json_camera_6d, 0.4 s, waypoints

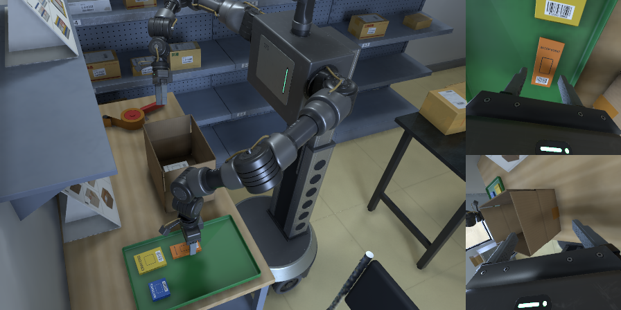R -286 -213 1488, 1 99 13, -37 -11 92, 110. L -146 295 1251, -6 73 68, -37 -65 66, 63. Base. Camera 1123, 6 -73 -68
{"right": {"position": [-0.286, -0.213, 1.488], "rotation": [-0.930, 0.055, -0.363, -0.367, -0.115, 0.923], "gripper": 0.110}, "left": {"position": [-0.146, 0.295, 1.251], "rotation": [-0.926, 0.214, -0.310, -0.371, -0.651, 0.662], "gripper": 0.063}, "base": [0.000, 0.000, 0.000]}

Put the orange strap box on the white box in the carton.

{"right": {"position": [-0.286, -0.213, 1.488], "rotation": [-0.930, 0.055, -0.363, -0.367, -0.114, 0.923], "gripper": 0.110}, "left": {"position": [-0.148, 0.312, 1.268], "rotation": [-0.926, 0.210, -0.313, -0.371, -0.657, 0.656], "gripper": 0.055}, "base": [0.000, 0.000, 0.000]}
